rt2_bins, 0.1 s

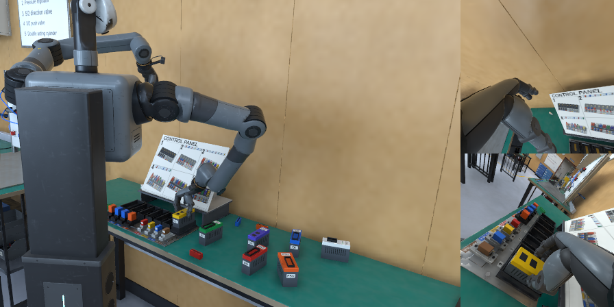R 406 -231 81, -3 2 -100, 55 84 0, 30, tips 17 21 123, 25 67 124, 6 68 124, -14 43 56. L 604 -51 552, 0 0 -100, -100 0 0, 96, tips 17 13 122, 29 -106 123, 6 -107 125, -18 -107 121. Base. Camera -993 -453 694, 97 2 -24, 4 -100 4

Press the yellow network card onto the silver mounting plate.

0 128 128 124 128 128 128 216 128 128 128 128 128 128 128 128 128 128 128 128 128 128 128 128 128 128 0 128 128 128 128 128 128 128 128 128 128 128 128 128 128 128
